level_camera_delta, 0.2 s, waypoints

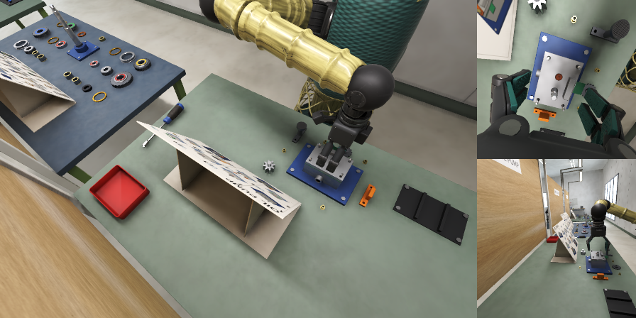R 226 552 347, 0 100 0, 61 0 80, 94. Base. Camera 674, -7 85 52, 100 8 0

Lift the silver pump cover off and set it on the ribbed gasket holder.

R499500501500500500500 B500500500
